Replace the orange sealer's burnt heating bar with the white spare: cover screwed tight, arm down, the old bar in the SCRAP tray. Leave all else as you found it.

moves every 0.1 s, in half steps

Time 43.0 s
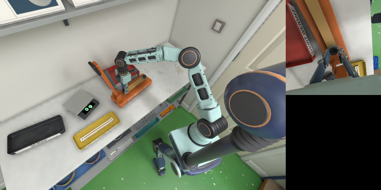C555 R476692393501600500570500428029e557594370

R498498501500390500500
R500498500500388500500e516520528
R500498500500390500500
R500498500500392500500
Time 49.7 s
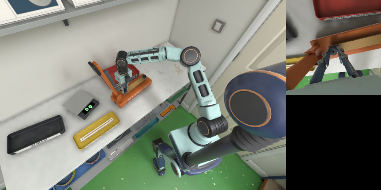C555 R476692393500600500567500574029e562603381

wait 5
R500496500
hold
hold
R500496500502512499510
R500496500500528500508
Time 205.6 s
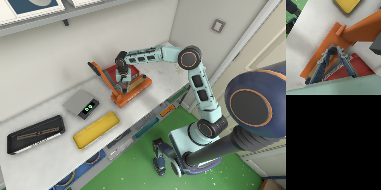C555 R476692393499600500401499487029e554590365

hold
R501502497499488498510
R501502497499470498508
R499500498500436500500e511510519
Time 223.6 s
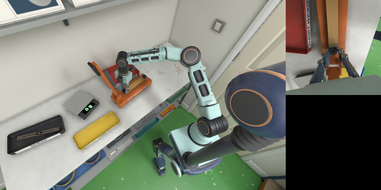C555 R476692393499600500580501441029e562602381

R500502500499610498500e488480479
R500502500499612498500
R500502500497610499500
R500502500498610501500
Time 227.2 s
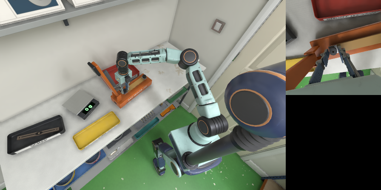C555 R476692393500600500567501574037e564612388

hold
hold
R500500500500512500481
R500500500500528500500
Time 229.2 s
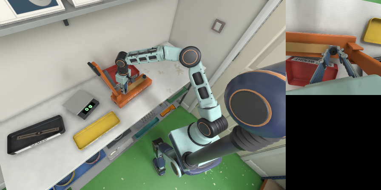C555 R476692393500600500453500412029e558595372

R501500497498546501500
R501500497500540500500
R501500497500524500500
hold
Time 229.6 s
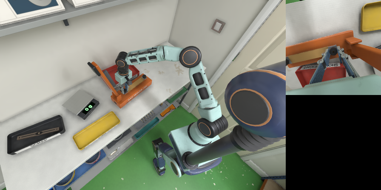C555 R476692393499600500431499427029e557593370

hold
R500500500499536498500
R500500500497564499500
R498498501500546500500
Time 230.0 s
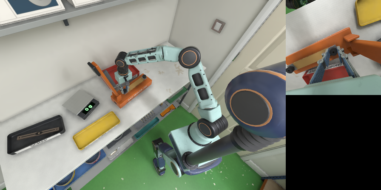C555 R476692392500600500419500441029e556592369

R498498501501518502500
R500498500
hold
R500498500500506500500
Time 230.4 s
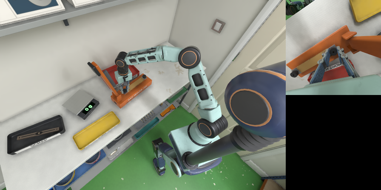C555 R476692392500600500412500452028e556592368

R500498500500522500500
R500498500500538500500e499498496
R500498500500530500500
hold
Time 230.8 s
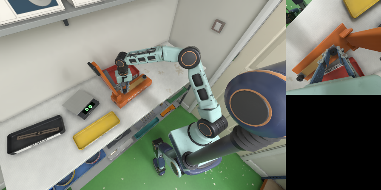C555 R476692392500600500406500467028e556592368

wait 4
R501496502
hold
hold
R501496502500504500516
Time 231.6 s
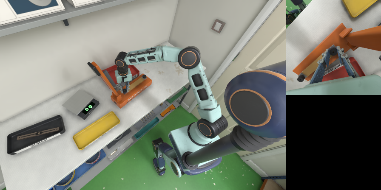C555 R476692392500600500405500468029e555592367

hold
hold
hold
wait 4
R499502498
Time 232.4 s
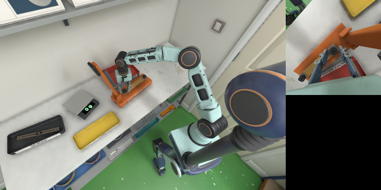C555 R476692393500600500405500470044e555592367

hold
R500502500
hold
hold
R500482500
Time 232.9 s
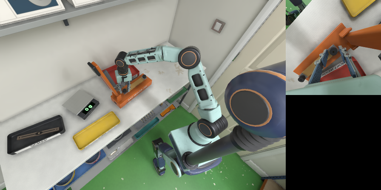C555 R476692393500600500405500470044e555592367

R500462500
R504438499503496501500
R507420495505492502500
R512406492508484506500
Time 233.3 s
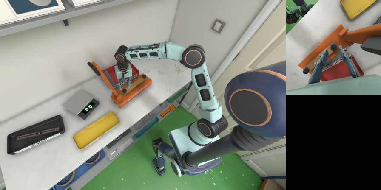C555 R477682392499600501405500468044e559587364

R517398488513476508500
R521394486516472509500
R520396484516472509500e555452451
R515396482516470509500
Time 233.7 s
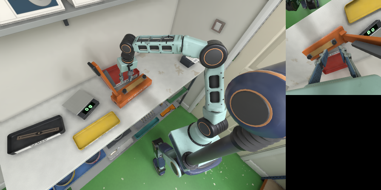C555 R481657389490599512414497449044e571575353

R509396478516470509500
R501394472519468510500
R495398468520466510500
R487402462521464512500
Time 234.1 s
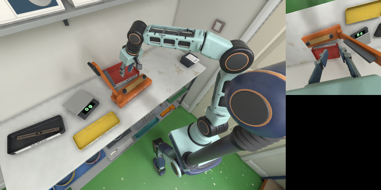C555 R482633384477595521430499429044e580567338

R478406457521464512500
R471410453521462512500
R463412449522460513500
R457416445522462513500
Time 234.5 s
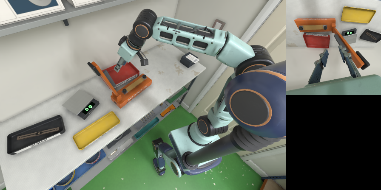C555 R476613373460588527453506412044e586563325

R454424442521462512500
R450430443519464512500
R454438448517468513500
R465454461514476510500
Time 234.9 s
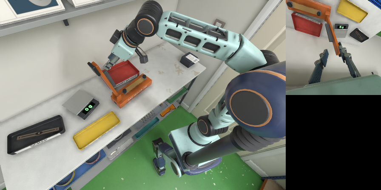C555 R466597361445579527476516404044e587562319

R477470476508484506500
R488486489503492503500
hold
hold
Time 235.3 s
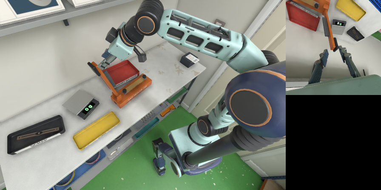C555 R463593358441577526483520403044e587562318

R500500500
R498502501500500500521
R489510504
R476522509500498500500
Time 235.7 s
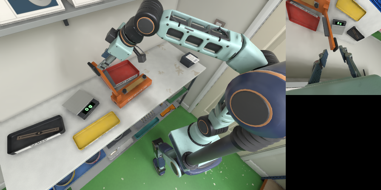C555 R462594358441577526483520403053e586562320

R465536515
R461544516
R460548519e476512551
R462548518e476512545
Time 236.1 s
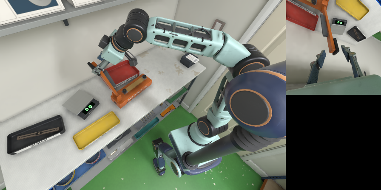C555 R454603361441577526484520403065e581565330

R464544517501500502500e477512536
R469538515
R481526517
R495510523
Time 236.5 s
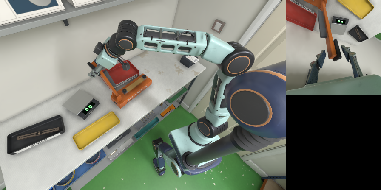C555 R447611364441577526484520403065e576567337

R516496528495506504500
R532492537489514506500
R552490556484524508500
R565492570476532511500
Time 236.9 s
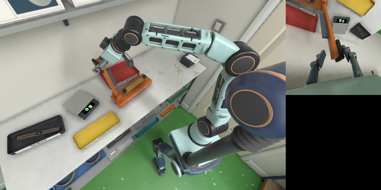C555 R453611373440576526474512404066e581566335

R577496579472538512500
R579502580471540513500
R579512578469542513500
R581520577467544514500
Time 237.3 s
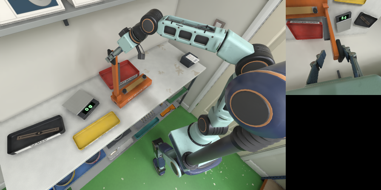C555 R469611389440576526448487416066e588563328

R581526573465546515500
R580532571465548515500
R575540569463548515500
R572546566464548517500
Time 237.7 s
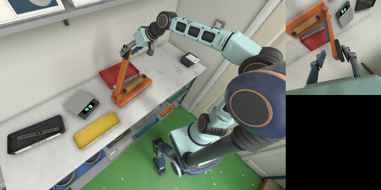C555 R486617405441576526426460446065e590563325

R570554564466548516500
R566558561467544514500
R561566559469540513500
R559572558473538514500e524508543
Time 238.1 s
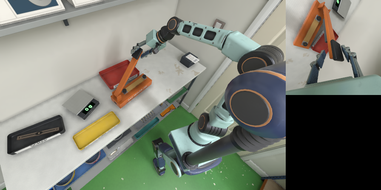C555 R500630419440576525420442485065e593563330

R552576551477532512500e526510544
R551580548479530514500e525512546
R545586543481528513500
R542590540483526512500
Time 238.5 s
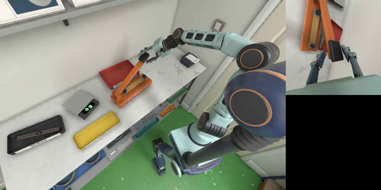C555 R511648429439574527426434514065e599566341

R536594536483522512500
R532596531483522512500
R523590524487520511500
R519586517488518508500
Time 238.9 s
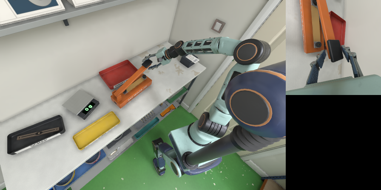C555 R518669437436572528437430534065e606573355

R512568511490512508500
R506552506491508505500
R506540504495508504500
R503532503496506501500
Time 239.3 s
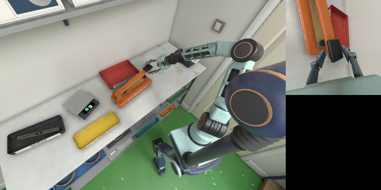C555 R519681438435571528443430543065e611579365

R503526501496504501500
R503522501496504501500
R503518501496504501500
R501516502496504501500
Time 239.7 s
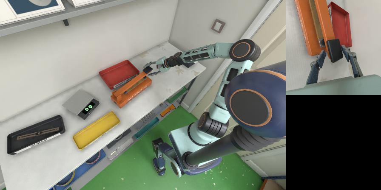C555 R520687439435571528445431547065e612582368

R501514502
R500510500
R500508500498502501500
R500510500
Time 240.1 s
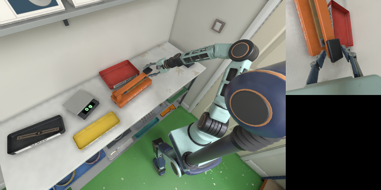C555 R520689439435571528447431549065e613584370

R500510500
R500508500499502503500
R502508499
R502510499
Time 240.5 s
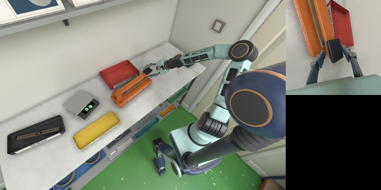C555 R520691439435570529448431550066e615585371

R502510499
hold
hold
R501498502499500498513
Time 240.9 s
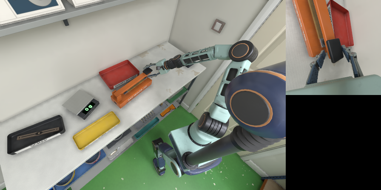C555 R520691439434570529449430550067e615586372

R501488502
R511476496499500498500
R526466489
R542454481
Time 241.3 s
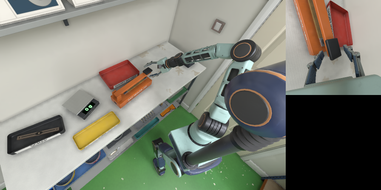C555 R522686438435570529448431551080e614582367

R551444476
R555434474
R553426475
R540418481
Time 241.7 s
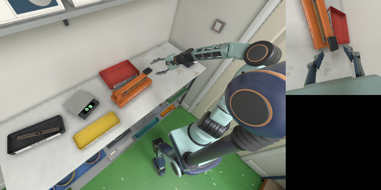C555 R534672433435570529448431550080e616572350

R529414486
R519420489497498499500
R514428493
R509448497
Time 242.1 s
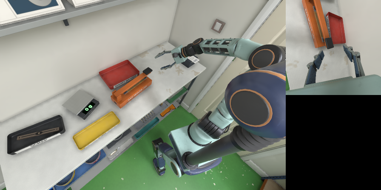C555 R539654431435571528447432551080e608565335

R506466498
R502484499
hold
hold
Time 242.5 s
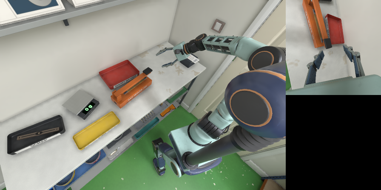C555 R540649431435571528447432551080e605564333

hold
hold
hold
hold
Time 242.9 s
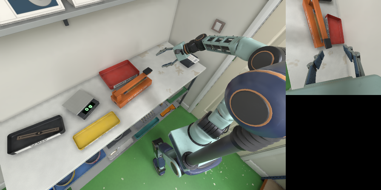C555 R540650431435571528448431550080e606564333

hold
hold
hold
hold
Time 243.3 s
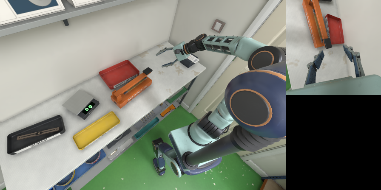C555 R540650431435571528448431550080e606564333

done
